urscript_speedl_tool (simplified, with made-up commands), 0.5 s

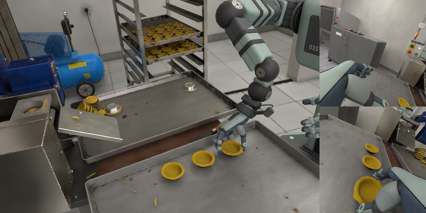R 172 586 646, 0 91 -41, -100 0 1, 59, tips 13 5 105, 20 79 105, 5 74 105, -8 35 49. L 286 349 482, -85 37 38, 42 4 90, 81, tips 13 10 103, 18 -89 104, 3 -89 105, -11 -90 102. Camera 606, -5 53 85, 100 10 0

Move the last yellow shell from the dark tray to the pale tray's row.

right: speedl(in_tool([0.000, 0.000, 0.000, 0.00, 0.00, 0.00]), a=5)
right: rq_move(59)
right: set_thumb([-0.001, -0.016, 0.000])
right: set_index([0.000, 0.006, -0.001])
right: set_middle([0.000, 0.009, 0.000])
right: set_ring([0.000, 0.000, 0.000])
left: speedl(in_tool([0.000, 0.000, 0.000, 0.00, 0.00, 0.00]), a=5)
left: rq_move(0)
left: set_thumb([0.000, 0.000, 0.000])
left: set_index([0.000, 0.000, 0.000])
left: set_middle([0.000, 0.000, 0.000])
left: set_ring([0.000, 0.000, 0.000])
